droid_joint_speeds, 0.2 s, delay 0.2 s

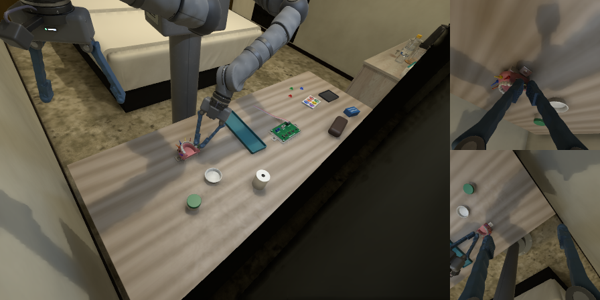R joints 88 -12 69 101 31 144 60, 442 -503 306, 0 0 -100, -43 -90 0, 124. L joints 91 -5 -119 81 -100 39 -158, 487 -218 46, 10 -46 -88, 84 51 -17, 6. Camera 896 -529 609, -45 49 -75, 60 79 16

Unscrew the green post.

[0.00, 0.00, 0.00, 0.00, 0.00, 0.00, 0.00, 0.00, 0.00, 0.00, 0.00, 0.00, 0.00, 0.00, 0.00, 1.00]
